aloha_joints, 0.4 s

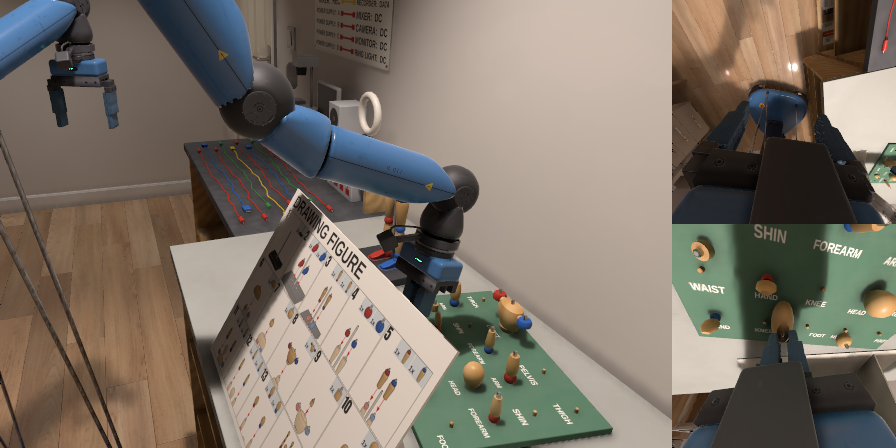R joints 77 25 46 -5 -85 -18, 156 -632 839, -13 22 -97, -85 -53 0, 14. L joints -25 23 93 0 -115 25, 512 13 1061, 0 0 -100, 0 -100 0, 94. Torso joints 840. Base. Camera -553 -503 1325, 91 0 -41, 1 -100 3
[-0.438, 0.394, 1.615, 0.000, -2.007, 0.438, 1.00, 1.347, 0.438, 0.809, -0.083, -1.492, -0.322, 0.15, 0.840, 0.000, 0.000, 0.000]

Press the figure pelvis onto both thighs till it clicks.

[-0.438, 0.395, 1.614, 0.000, -2.007, 0.438, 1.00, 1.347, 0.439, 0.804, -0.083, -1.489, -0.321, 0.00, 0.840, 0.000, 0.000, 0.000]
